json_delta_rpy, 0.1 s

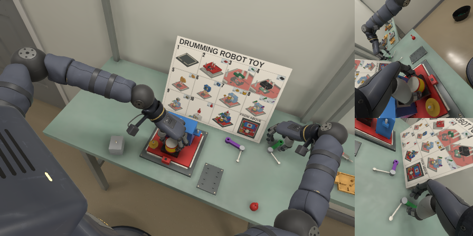R 642 -401 836, 1 0 -100, 52 85 1, 28, tips 15 25 125, 24 68 126, 7 68 125, -10 40 66, -21 40 59. L 460 -55 865, 4 0 -100, -2 100 0, 36, tips 15 -19 124, 23 -70 125, 6 -71 125, -10 -43 56, -22 -41 51. Base. Camera 65 -207 1591, 56 20 -80, 40 -92 5

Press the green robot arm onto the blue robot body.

{"right": {"position": {"x": 0.4, "y": 0.1, "z": -5.9}, "grip": 0.20, "thumb": {"thumb_x": 0.5, "thumb_y": 4.3, "thumb_z": -1.5}, "ring": {"ring_x": 0.0, "ring_y": 0.0, "ring_z": -1.0}, "little": {"little_x": -0.2, "little_y": 0.0, "little_z": -1.0}}, "left": {"position": {"x": 0.3, "y": -0.3, "z": 0.5}, "grip": 0.24, "thumb": {"thumb_x": -1.0, "thumb_y": 10.5, "thumb_z": 2.0}, "index": {"index_x": 0.5, "index_y": -5.1, "index_z": 1.0}, "middle": {"middle_x": 0.0, "middle_y": -5.2, "middle_z": 1.1}}}
